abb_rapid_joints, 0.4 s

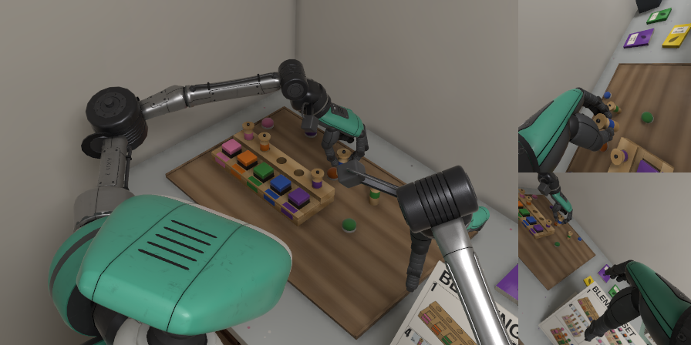R joints 145 49 -73 108 -73 96 -138, 418 -112 360, 0 -1 -100, 91 42 0, 96, tips 15 -12 123, 21 106 124, 4 106 125, -13 107 122, -28 104 102. L joints 135 63 -110 94 104 -60 -1, 607 270 144, -1 0 -100, -87 50 1, 14, tips 15 -32 123, 24 -61 125, 6 -63 125, -10 -42 56, -22 -42 51. Torso joints 141. Base. Camera -60 -443 1009, 40 61 -68, 83 -56 -2
T_ROB_R: MoveAbsJ [144.5,49.3,-73.2,108.0,-73.4,95.9,-138.1], vmax, fine, tool0;
T_ROB_R: g_MoveTo 96.0;
T_ROB_R: Set_thumb [14.9,-12.0,123.1];
T_ROB_R: Set_index [21.1,105.6,124.2];
T_ROB_R: Set_middle [3.9,106.3,125.3];
T_ROB_R: Set_ring [-12.5,106.7,121.6];
T_ROB_R: Set_little [-28.1,104.4,102.2];
T_ROB_L: MoveAbsJ [135.1,62.8,-109.5,93.5,104.1,-59.9,-0.6], vmax, fine, tool0;
T_ROB_L: g_MoveTo 14.2;
T_ROB_L: Set_thumb [15.2,-32.5,123.4];
T_ROB_L: Set_index [24.0,-60.8,124.5];
T_ROB_L: Set_middle [6.3,-62.6,124.6];
T_ROB_L: Set_ring [-10.1,-42.4,56.0];
T_ROB_L: Set_little [-21.9,-42.2,51.0];
Set_torso [141.2];
Set_base [0.0,0.0,0.0];

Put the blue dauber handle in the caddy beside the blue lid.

T_ROB_R: MoveAbsJ [144.6,49.3,-73.1,108.0,-73.4,95.9,-138.1], vmax, fine, tool0;
T_ROB_L: MoveAbsJ [135.7,73.8,-109.2,91.6,107.0,-64.8,-14.3], vmax, fine, tool0;
T_ROB_L: g_MoveTo 0.0;
T_ROB_L: Set_thumb [16.2,-51.5,116.4];
T_ROB_L: Set_index [22.0,-52.8,121.5];
T_ROB_L: Set_middle [5.4,-52.6,120.6];
T_ROB_L: Set_ring [-10.0,-43.4,56.0];
T_ROB_L: Set_little [-21.2,-41.4,51.6];
Set_base [-0.1,0.0,0.0];
